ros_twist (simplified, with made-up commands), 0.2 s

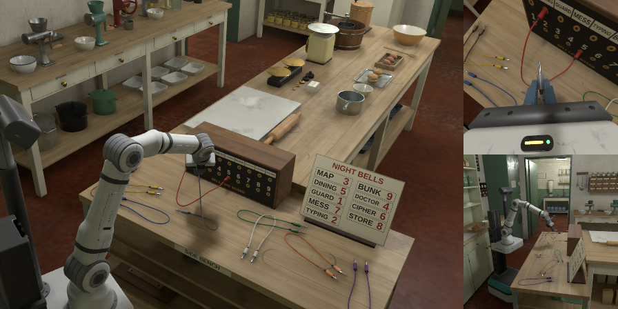R 624 209 186, 24 44 -87, 87 -49 -1, 13. Base. Camera -282 -1109 1297, 53 65 -54, 80 -60 6

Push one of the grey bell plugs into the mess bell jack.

twist: {linear: {x: 0.098, y: 0.055, z: 0.036}, angular: {x: 0.00, y: 0.01, z: -1.02}}
gripper: {position: 0.000}
cmd_vel: {linear: {x: 0.000, y: 0.000}, angular: {z: 0.00}}
